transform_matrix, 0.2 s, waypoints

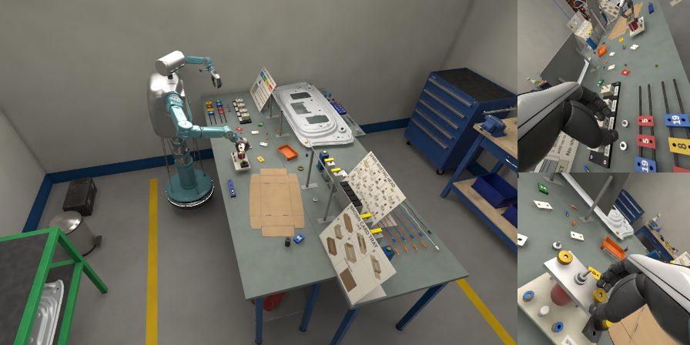R 461 -497 142, -1 0 -100, 99 14 -1, 31, tips 15 24 124, 24 70 125, 7 69 125. L 410 335 243, 0 -1 -100, -62 78 -1, 28, tips 15 -25 125, 24 -68 126, 6 -68 125. Base. Camera 167 -2107 1466, 18 70 -69, 97 -25 0
right matrix: -0.141 0.990 -0.012 0.461 0.990 0.141 0.001 -0.497 0.003 -0.012 -1.000 0.142; gripper: 0.031; thumb: 0.015 0.024 0.124; index: 0.024 0.070 0.125; middle: 0.007 0.069 0.125
left matrix: -0.782 -0.623 0.003 0.410 -0.623 0.782 -0.015 0.335 0.007 -0.013 -1.000 0.243; gripper: 0.028; thumb: 0.015 -0.025 0.125; index: 0.024 -0.068 0.126; middle: 0.006 -0.068 0.125
base: 0.000 0.000 0.000

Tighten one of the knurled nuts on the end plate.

right matrix: -0.456 0.890 -0.012 0.461 0.890 0.456 -0.003 -0.497 0.003 -0.012 -1.000 0.142; index: 0.023 0.070 0.125
left matrix: -0.782 -0.623 0.003 0.410 -0.623 0.782 -0.014 0.335 0.007 -0.013 -1.000 0.243; gripper: 0.027
